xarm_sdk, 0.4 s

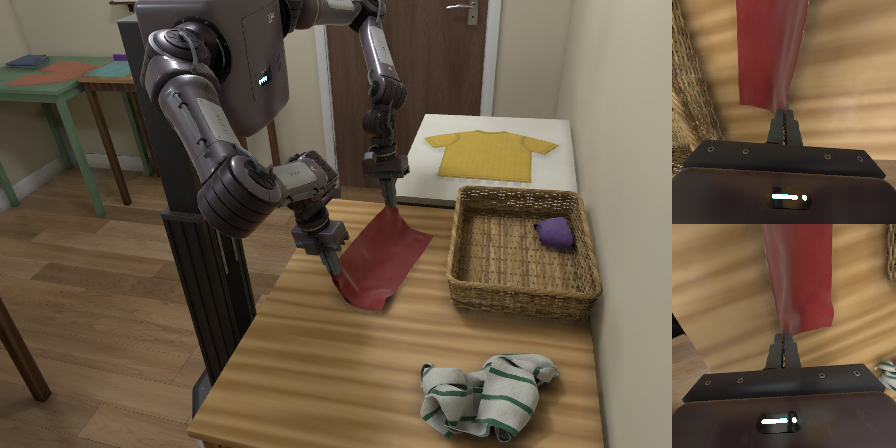R 277 -108 85, 22 10 -97, 96 -19 19, 2. L 337 188 86, 16 -18 -97, -96 19 -19, 2. Base. Camera 620 -1000 820, -29 79 -54, 95 30 -8
right.set_servo_cartesian([276.6, -108.4, 84.9, 168.7, -7.7, 80.1])
right.set_gripper_position(15)
left.set_servo_cartesian([337.3, 188.4, 85.9, -169.0, -8.1, -102.5])
left.set_gripper_position(15)
base.move(0.0, 0.0, 0.0)

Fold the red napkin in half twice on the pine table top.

right.set_servo_cartesian([233.5, -100.0, 41.7, 162.6, -7.8, 80.9])
right.set_gripper_position(0)
left.set_servo_cartesian([293.9, 196.8, 42.4, -162.6, -7.8, -103.5])
left.set_gripper_position(0)
base.move(-0.1, 0.1, 0.0)
